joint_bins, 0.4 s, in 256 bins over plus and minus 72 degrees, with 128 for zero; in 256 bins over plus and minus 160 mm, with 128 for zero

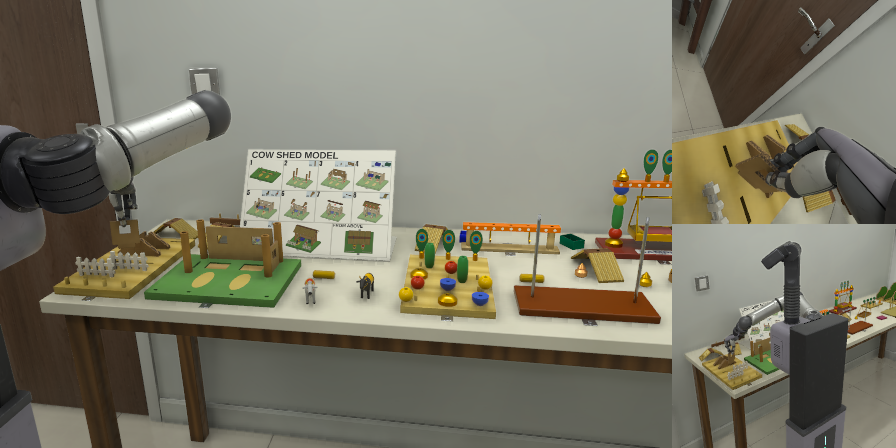R joints 104 29 67 111 -121 -55 74, 489 44 905, -1 0 -100, 92 38 -1, 1, tips 12 30 105, 20 43 106, 5 44 105, -8 35 51. Torso joints 750. Base. Camera -631 -712 1296, 93 20 -32, 20 -98 -3

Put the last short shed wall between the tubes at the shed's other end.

131 143 121 127 150 151 76 0 128 128 128 128 128 128 128 128 128 128 128 128 128 128 128 128
